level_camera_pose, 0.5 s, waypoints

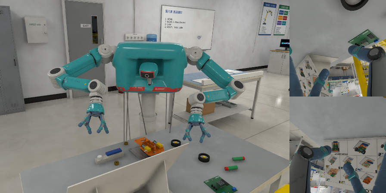R -221 448 891, 3 78 -62, 88 -32 -36, 32, tips 0 -23 123, 96 0 109, 0 23 123, -92 0 112. L 264 518 957, -8 80 -59, 90 31 30, 50, tips 0 32 123, 96 0 109, 0 -31 123, -95 0 110. Base. Camera 1498, 1 30 95, 100 -2 0
R445612473503578438588468464032t500500500i500500500m500500500r500500500 L566630489492580441590531530050t500500500i500500500m500500500r500500500 B500500500

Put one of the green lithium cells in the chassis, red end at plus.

R445612473503578438588468464033t500499499r497500497 L609640474502599489597501525082t500515500i499500501m500484500r498500498
